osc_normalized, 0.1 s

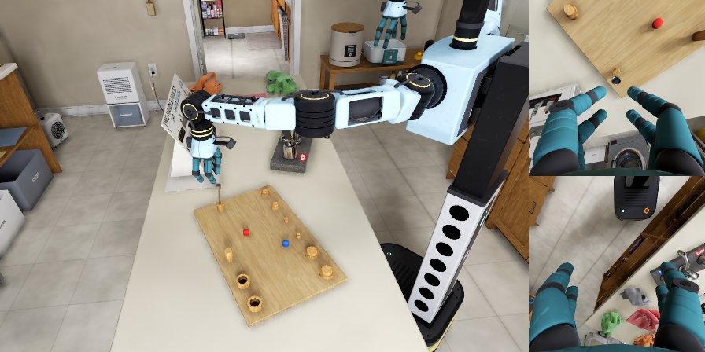R 363 -192 369, 0 0 -100, 0 100 0, 112, tips 19 -66 131, 19 66 131, -19 66 131, -19 -66 131. L 455 619 151, 0 0 -100, -55 84 0, 27, tips 18 22 131, 19 -22 131, -19 -22 131, -19 22 131. Base. Camera -259 1073 767, 58 -55 -61, -71 -70 -4

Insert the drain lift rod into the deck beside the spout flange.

[0.000, 0.000, 0.000, 0.000, 0.000, 0.000, -1.00, 0.000, 0.000, 0.000, 0.000, 0.000, 0.000, 0.000, 0.000, 0.000, 0.000, 0.000, 0.000, 0.001, -0.006, 0.002, 0.000, 0.000, 0.000, 0.52, 0.000, 0.000, 0.000, 0.000, 0.000, 0.000, 0.000, 0.000, 0.000, 0.000, 0.000, 0.000, 0.000, 0.000, 0.000]
